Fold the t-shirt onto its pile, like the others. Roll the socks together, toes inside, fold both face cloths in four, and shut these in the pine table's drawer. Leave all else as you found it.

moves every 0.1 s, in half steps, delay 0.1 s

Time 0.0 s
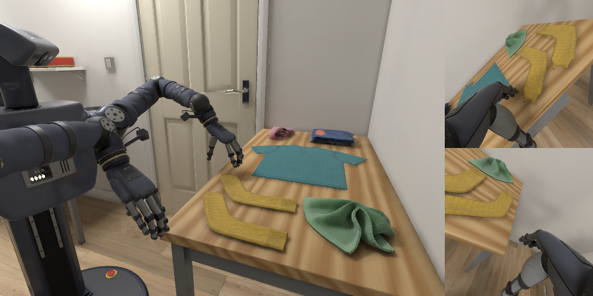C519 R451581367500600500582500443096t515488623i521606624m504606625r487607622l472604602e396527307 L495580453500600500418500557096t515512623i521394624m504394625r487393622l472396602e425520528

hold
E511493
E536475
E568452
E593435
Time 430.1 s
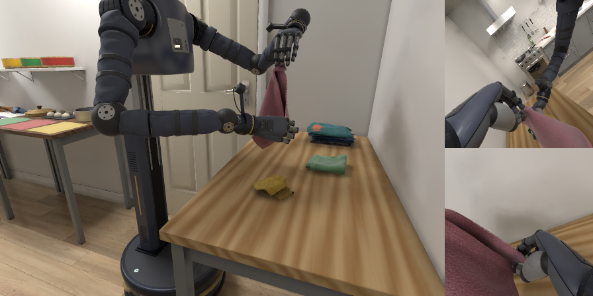C519 R548548442556535575581491443009t515536623i521558625m504562625r488557622l473559609e422530407 L543498458483594470546534582000t518459623i521442625m504446624r488448621l473446609e539499554

Rt500499500i500501500m499500500r500498500l500498500
Rt500503499i500499500m500499499
Rt501510497i500495499m500498499r500497500l500498500
Rt501513496i500493498m501497499
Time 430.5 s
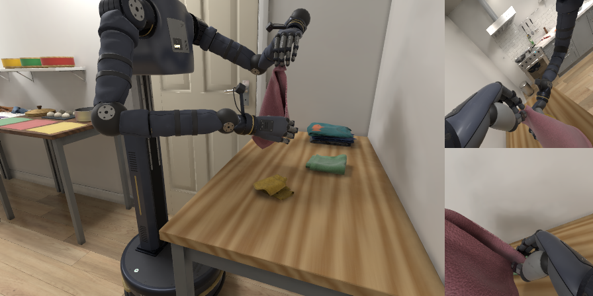C519 R548548442556535575581491443008t515536624i521558625m504560625r488556622l473558609e422530407 L543498458483594470546534582000t518459623i521442625m504446624r488448621l473446609e539499554

Rm500497499
Rl500499500
Ri499494498
Rm500499500r500499500
hold
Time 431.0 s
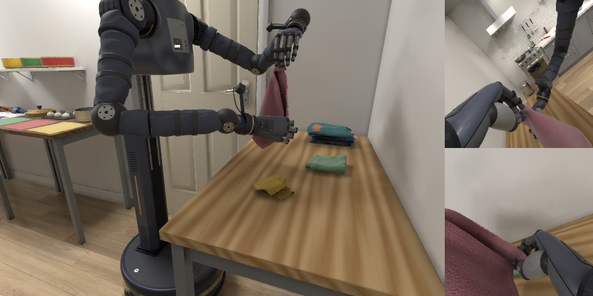C519 R548548442556535575581491443000t516542622i521557625m504557624r488554622l473556609e422530407 L543498458483594470546534582000t518459623i521442625m504446624r488448621l473446609e539499554

Rt501508497
Rm500499500l500499500
R500496498496500501500 L500500502500498500500
R499490490491498504500 L506502507502494500500
R498486484487496505500 L512502514502492500500
R498484482487496505500t501509497i500493498 L514502515502490500500
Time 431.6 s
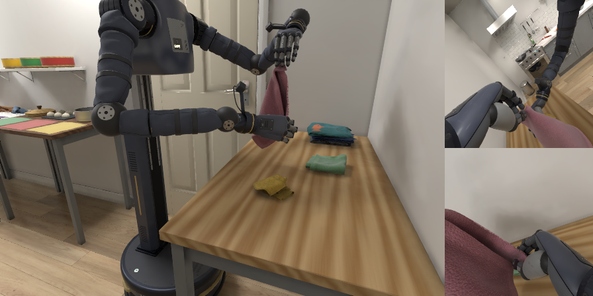C519 R548547441555538574582491443000t516542622i521557625m504557624r488553622l473555609e422530407 L544498458484594470544534583000t518459623i521442625m504446624r488448621l473446609e539499555

R498484482485498506500e502484477 L512502514502490500500
R498484482485498506500e505484478 L512502514501490498500
R498484482485496506500m500498500r500499500e505486480 L514502513503490497500
R498484484487496505500l500499500 L514500513504490499500
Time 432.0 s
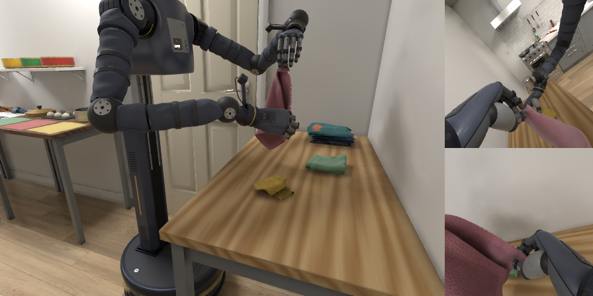C519 R547544437552549570584488446000t516542623i521557625m504557624r488553622l473555609e423527402 L547499461487595470538532587000t518459623i521442625m504446624r488448621l473446609e539499559

R500482484487496505500 L512502514502490500500
R498482486485496506500r500499500 L512504514502490500500
R499480490485496506500t501510497i499492498 L512506514502490500500
R500480492485496506500 L514506513502490500500
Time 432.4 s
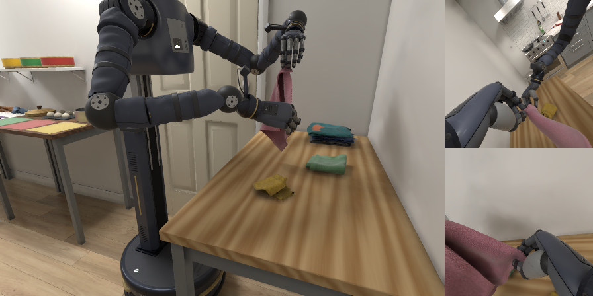C519 R547541434547558566586486450000t516542623i521556625m504556625r488552622l473554609e424524398 L550500464490595472531530590000t518459623i521442625m504446624r488448621l473446609e539499562

R500480492485496506500m500498499 L514506513502490500500
R498480490485498506500t501511496i500491497r500499500l500499500 L514506513502492500500
R498478490485498506500l500498500 L512506514502490500500
R499478490487496505500m500498499 L512506514502490500500
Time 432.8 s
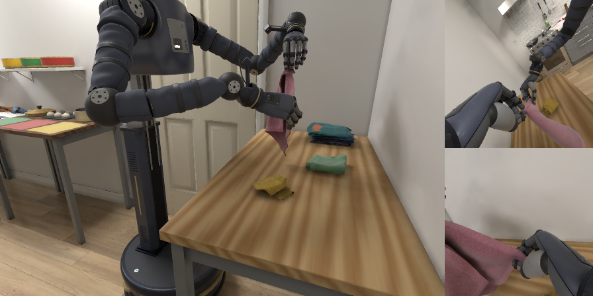C519 R546537431543568560588485454000t516542623i521556626m504555624r488552622l473554609e427521395 L553501467492596472525529593000t518459623i521442625m504445624r488448621l473446609e539500566

R500478492487496505500 L512506514502490500500
R499480496485496508500 L514508513502490500500
R502478500485496508500 L514510513504490499500
R502476501485498506500 L514510513504490499500
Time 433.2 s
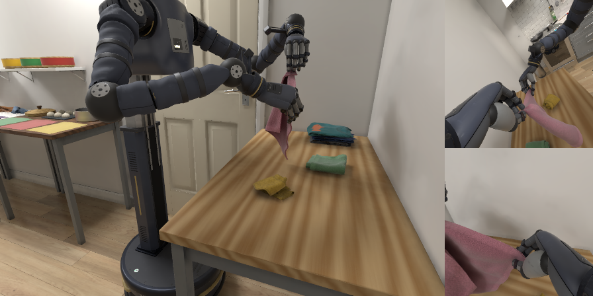C519 R546532429538576553589484458000t516542623i521556626m504555624r488551622l473552609e430517392 L556503470495596473517527595000t518459623i521442625m504445624r488448621l473446609e538500569

R500476500485498506500 L514510513502490500500
R500476500485496506500 L512510514502490500500
R502476500485496506500 L512510514502490500500
R502476500487496505500 L513510511502492500500
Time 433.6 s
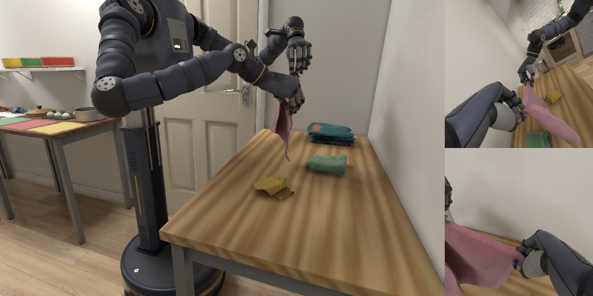C519 R546527429533583545591484462000t516542623i521556626m504555624r488551622l473552609e435514390 L559505473497597475510525596000t517459623i521442625m504445624r488448621l473446609e537500572

R503476503487496505500 L514510513502490500500
R502478508485496506500 L514514513502490500500
R503478512485498506500 L512516514502490500500
R505476513485498506500 L512514514502490500500
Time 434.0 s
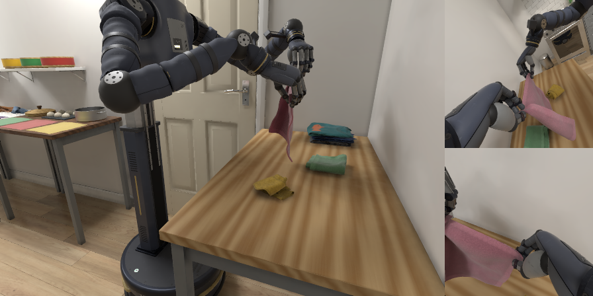C519 R546523429528589536593484466000t516542623i522556626m504555624r488551622l473552609e440511388 L562508476499597476503524597001t517459623i521442625m504445624r488448621l473446609e536501575

R505476513485496508500 L514514513504490499500
R505476511485496508500 L514514513504490499500
R505478511485496506500 L514516513502490500500
R505478511487496505500 L512514514502490501500
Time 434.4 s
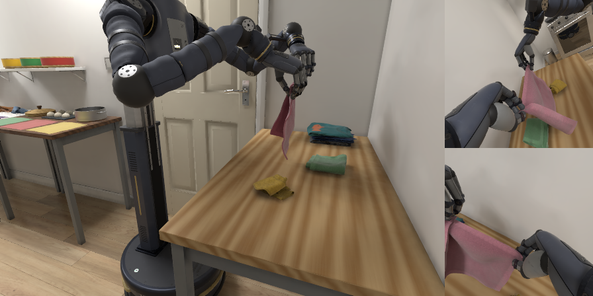C519 R547518432523594527594485470000t516542623i522556626m504555624r488551622l473552609e448509389 L565511479501598478495522598001t517459623i521442625m504445624r488448621l473446609e535502578

R504480509489498505500 L509512512502492501500
L506506507
R500498500498500500500
hold
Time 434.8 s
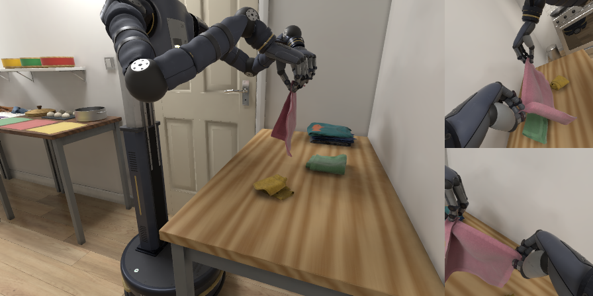C519 R548514434520596520595486473000t516542623i522556626m504555624r488551622l473552609e454506390 L567514481502598480490521597001t516459623i521442625m504444624r488448621l473446609e534502580

Lm501503499
hold
hold
hold
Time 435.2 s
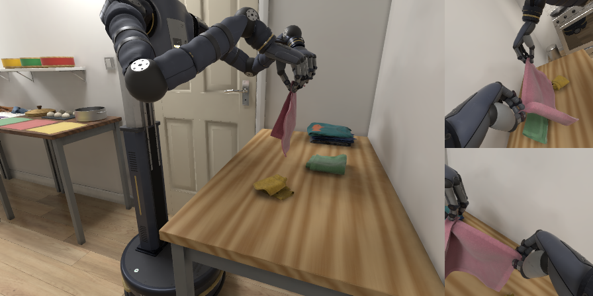C519 R548514433520596519595486473000t516542623i522556626m504555624r488551622l473552609e454506390 L567514481502598480490520597001t516459623i521442625m504444624r488448621l473446609e534502580

hold
hold
hold
hold
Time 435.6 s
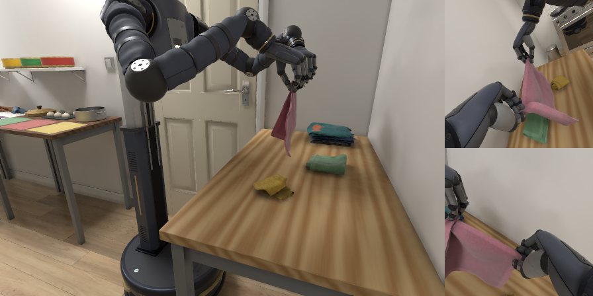C519 R548514433520596519595486473000t516542623i522556626m504555624r488551622l473552609e454506390 L567514481502598480490521597001t516459623i521442625m504444625r488448621l473446609e534502580

hold
hold
hold
hold
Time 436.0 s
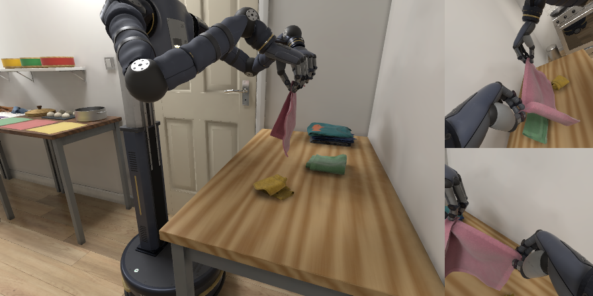C519 R548514433520596519595486473000t516542623i522556626m504555624r488551622l473552609e454506390 L567514481502598480490521597001t516459623i521442625m504444625r488448621l473446609e534502580

hold
hold
hold
hold
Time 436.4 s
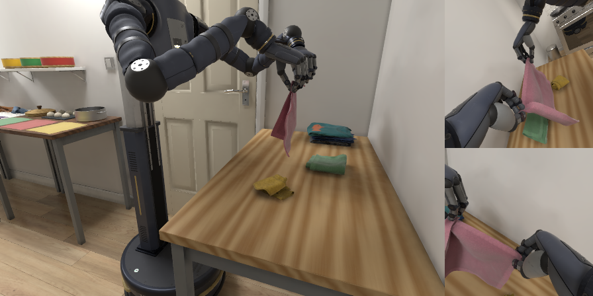C519 R548514433520596519595486473000t516542623i522556626m504555624r488551622l473552609e454506390 L567514481502598480490521597001t516459623i521442625m504444625r488448621l473446609e534502580

hold
hold
hold
hold
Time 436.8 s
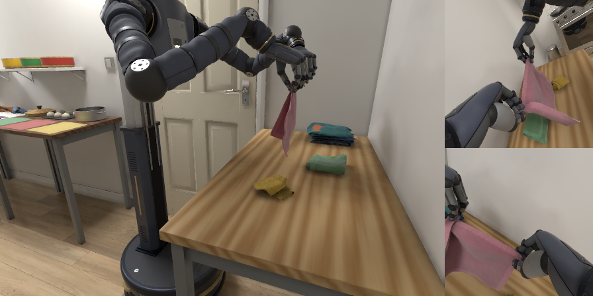C519 R548514433520596519595486473000t516542623i522556626m504555624r488551622l473552609e454506390 L567514481502598480490521597001t516459623i521442625m504444625r488448621l473446609e534502580

hold
hold
hold
hold
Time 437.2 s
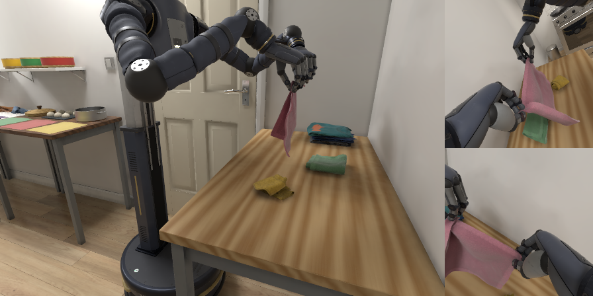C519 R548514433520596519595486473000t516542623i522556626m504555624r488551622l473552609e454506390 L567514481502598480490521597001t516459623i521442625m504444625r488448621l473446609e534502580

hold
hold
hold
hold
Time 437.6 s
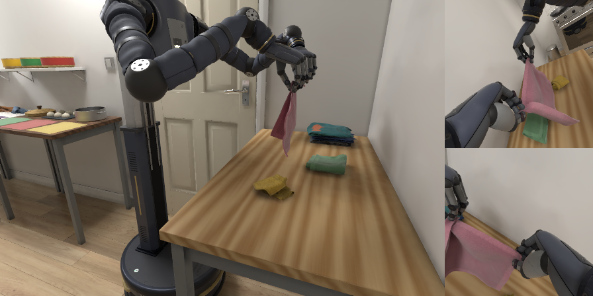C519 R548514433520596519595486473000t516542623i522556626m504555624r488551622l473552609e454506390 L567514481502598480490521597001t516459623i521442625m504444625r488448621l473446609e534502580

hold
hold
hold
hold
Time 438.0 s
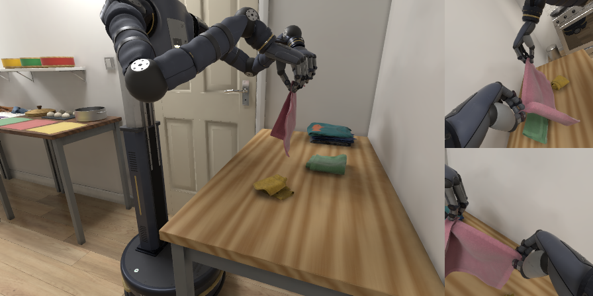C519 R548514433520596519595486473000t516542623i522556626m504555624r488551622l473552609e454506390 L567514481502598480490521597001t516459623i521442625m504444625r488448621l473446609e534502580

hold
hold
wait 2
L500500500500510492500
R500500500 L500502500500520485500
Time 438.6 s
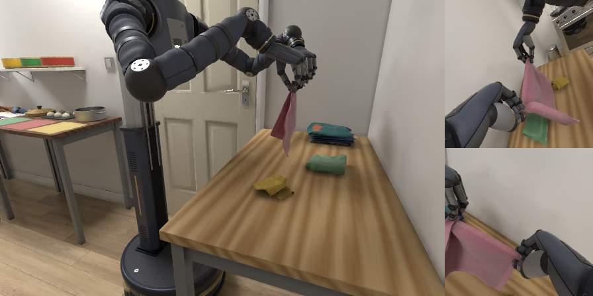C519 R548514433520596519595486473000t516542623i522556626m504555624r488551622l473552609e454506390 L567514481502598480490521597001t516459623i521442625m504444625r488448621l473446609e534502580

R502502500 L500504500502526485500
L500502500502526485500
R500502500 L500502500502526485500
R500502502 L498504500502526485500
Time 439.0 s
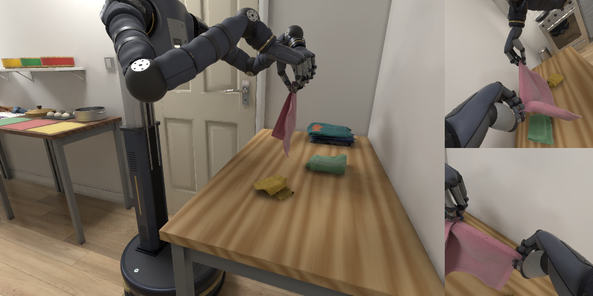C519 R548515433520596519595486473000t516542623i522556626m504555624r488551622l473552609e454506390 L567514481509597479509520598001t517459623i521442625m504445624r488448621l473446609e535501579

L500504500500524485500
R502502500 L500502498500524485500
R502502500 L500502498502526485500
L500502500502526485500
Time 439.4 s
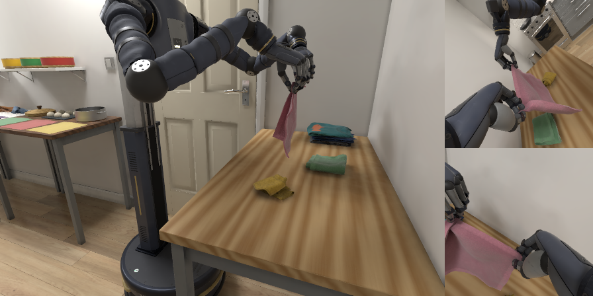C519 R549515433520596519595486473000t516542623i522556626m504555624r488551622l473552609e454506390 L568515480516596478530517594001t517459623i521442625m504445624r488448621l473446609e535501577

R500502500 L500502500502524485500
R500502502 L498504500503524487500
L500504500500526485500
R502502501 L500502500500526485500
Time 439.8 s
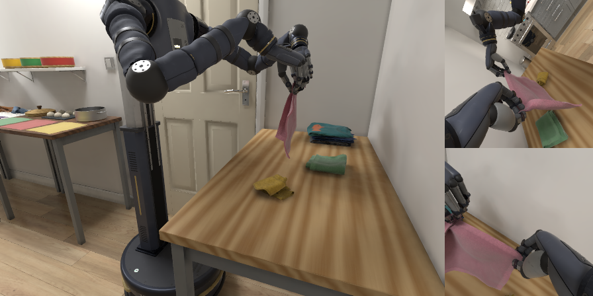C519 R549516434520596519595486473000t516542623i522556626m504555624r488551622l473552609e454507390 L568516480523594476549510587001t517459623i521442625m504445624r488448621l473446609e537500575

L500502500502526485500
L500502500503524487500
R500500500 L500502500500514492500
hold
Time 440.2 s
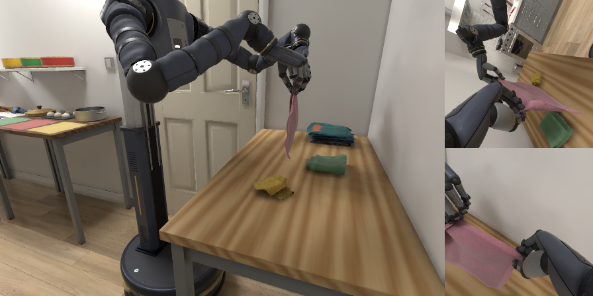C519 R549516434520596519595486473000t516542623i522556626m504555624r488551622l473552609e455507390 L568516480528592472566503575000t518459623i521442625m504446624r488448621l473446609e538499574

R500500500
hold
hold
hold
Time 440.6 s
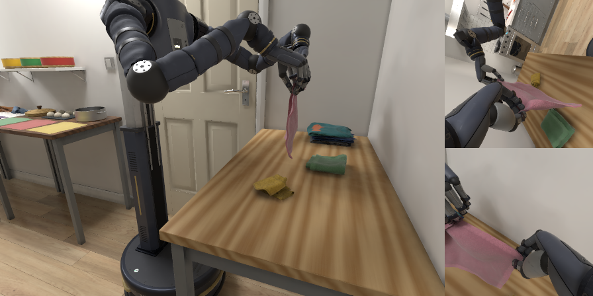C519 R550516434520596519595486473000t516542623i522556626m504555624r488551622l473552609e455507390 L568516480529591471567503574000t518459623i521442625m504446624r488448621l473446609e538499574

L498500500
L496498501
hold
hold
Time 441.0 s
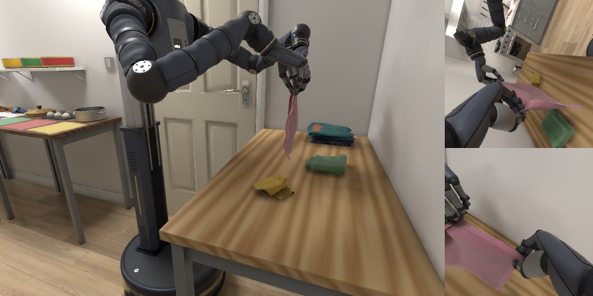C519 R550516434520596519595486473000t516542623i522556626m504555624r488551622l473552609e455507390 L568516480528591471567503574000t518459623i521442625m504446624r488448621l473446609e537499574

hold
hold
hold
hold
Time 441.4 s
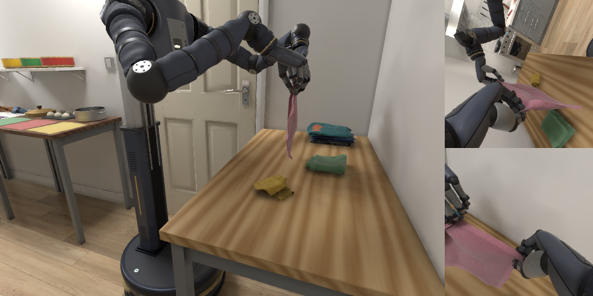C519 R550516434520596519595486473000t516542623i522556626m504555624r488551622l473552609e455507390 L568516480528591471567503574000t518459623i521442625m504446624r488448621l473446609e537499574

hold
hold
hold
hold
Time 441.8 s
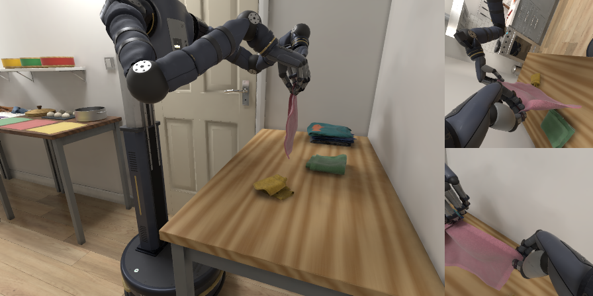C519 R550516434520596519595486473000t516542623i522556626m504555624r488551622l473552609e455507390 L568516480528591471567503574000t518459623i521442625m504446624r488448621l473446609e537499574

hold
hold
hold
hold
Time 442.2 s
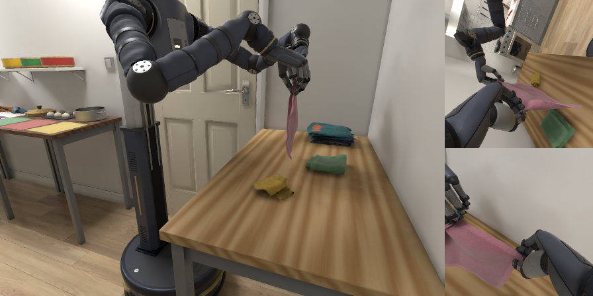C519 R550516434520596519595486473000t516542623i522556626m504555624r488551622l473552609e455507390 L568516480528591471567503574000t518459623i521442625m504446624r488448621l473446609e537499574

hold
hold
hold
hold
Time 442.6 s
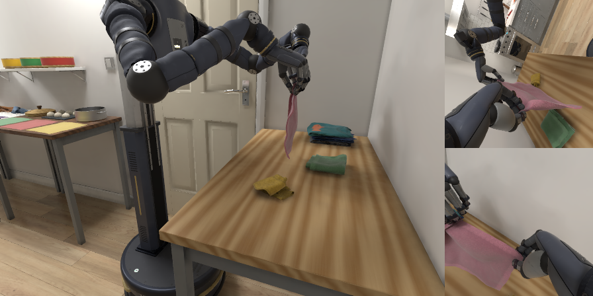C519 R550516434520596519595486473000t516542623i522556626m504555624r488551622l473552609e455507390 L568516480528591471567503574000t518459623i521442625m504446624r488448621l473446609e537499574

R505516497 L506516499
R511532495 L514532497
R515538494 L517540494
R517536494 L517538494502500500500
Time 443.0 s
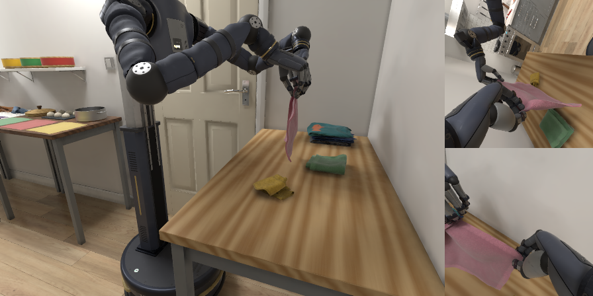C519 R551520433519596520595486473000t516542623i522556626m504555624r488551622l473552609e454508391 L569519480528591471567503574000t518459623i521442625m504446624r488448621l473446609e537500573

R515536494 L515536494
R513536493 L513536495e499504494
R513536495 L514538497
R513536495 L514536497500500500500
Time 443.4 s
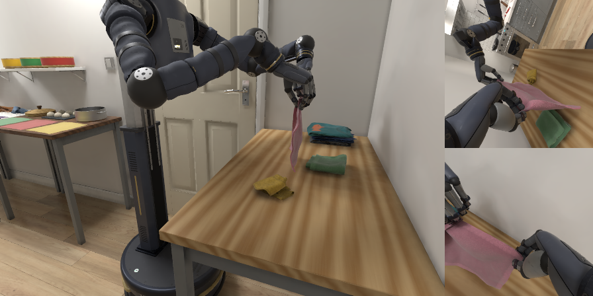C519 R554528432519596519595486473000t516542623i522556626m504555624r488551622l473552609e453511393 L573528478528592472567502574000t518459623i521442625m504446624r488448621l473446609e536502571

R502532500 L504532499
R490526502 L493526504
R485522506 L485522506
R483522506e485506498 L481522507
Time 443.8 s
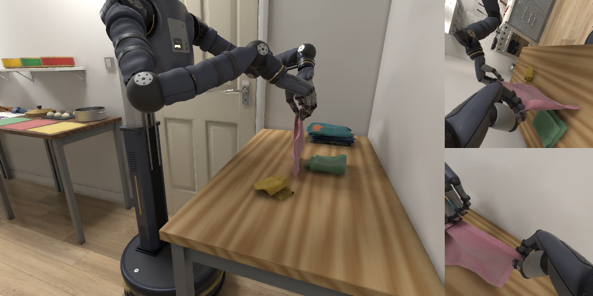C519 R555535432519596519595486473000t516542623i522556626m504555624r488551622l473552609e452513394 L574535478528592472567502574000t518459623i521442625m504446624r488448621l473446609e535504571

R481514507e482502494 L480516509
R478508510 L478508510
R476506510 L476504510
R474504511 L474502511
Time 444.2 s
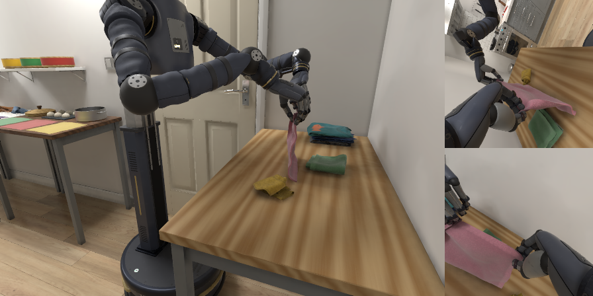C519 R551539433520596519595486473000t516542623i522556626m504555624r488551622l473552609e448514394 L569539480528592472567502574000t518459623i521442625m504446624r488448621l473446609e533506574

R473502509 L474504511
R473504509 L476504510
R475504508 L476504510
R476504510 L476504510
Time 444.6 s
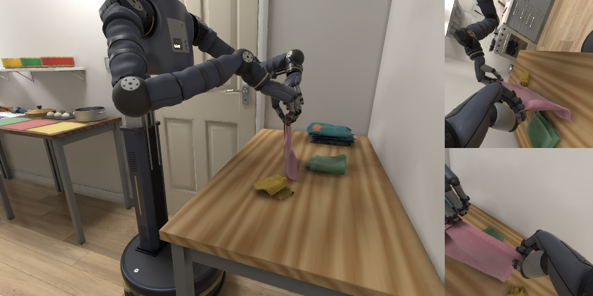C519 R545539435520596519595486473000t516542623i522556626m504555624r488551622l473552609e444515393 L564539482528592472567502574000t518459623i521442625m504446624r488448621l473446609e531508578

R474504511 L474504511
R474506511 L474506511
R476510510 L476510510
R474516511 L476516510500500498500
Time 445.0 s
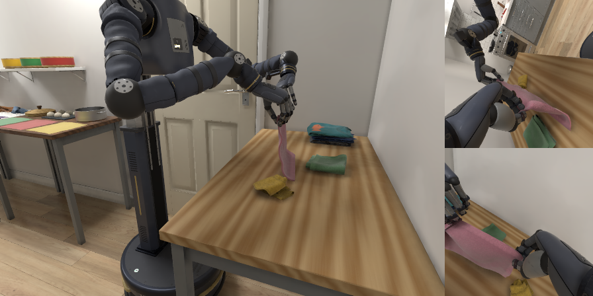C519 R540541438520596519595486473000t516542623i522556626m504555624r488551622l473552609e440516393 L558541484528592472567502574000t518459623i521442625m504446624r488448621l473446609e528509582

R474520511 L474520511
R476520510 L474520511500500498500
R476518510 L474520511497500497500
R474520511 L474520511
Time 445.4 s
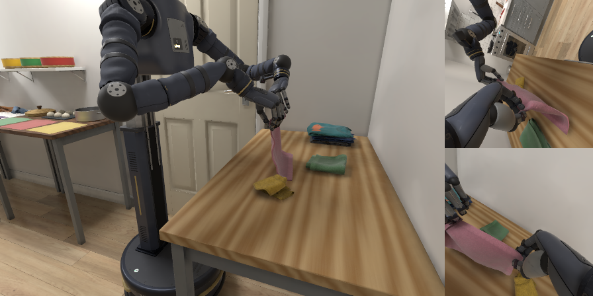C519 R534545440520596519595486473000t516542623i522556626m504555624r488551622l473552609e435518393 L553545486530591471567502574000t518459623i521442625m504446624r488448621l473446609e525511587

R473520509 L474518513500502498500
R475518508 L474518511500502498500
R476518510 L474520511500500498500
R476518510e481502499 L478518510500500498500
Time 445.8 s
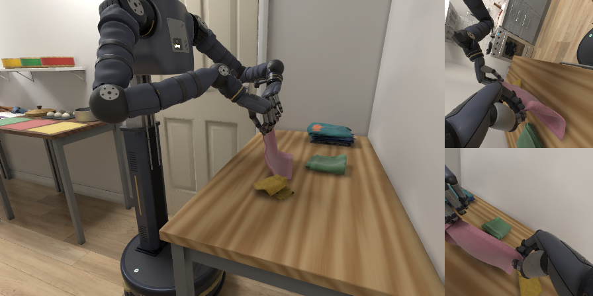C519 R529549442520596519595486473000t516542623i522556626m504555624r488551622l473552609e429519394 L547549489531590470568501574000t518459623i521442625m504446624r488448621l473446609e521512591

R485512506e489498497 L487510505500500498500
hold
L500500500
hold
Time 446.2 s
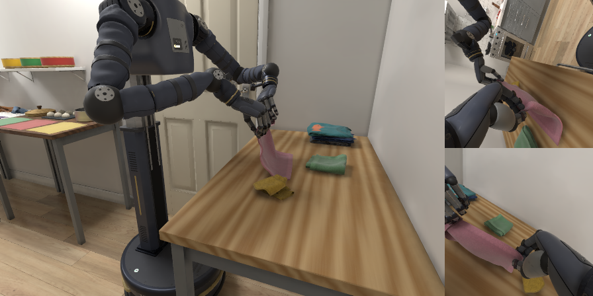C519 R525551444520596519595486473000t516542623i522556626m504555624r488551622l473552609e427520394 L544551490532590469568501574000t518459623i521442625m504446624r488448621l473446609e519513593

hold
R487510505 L487512505
R476522510 L476524510500500498500
R472528511 L472528511
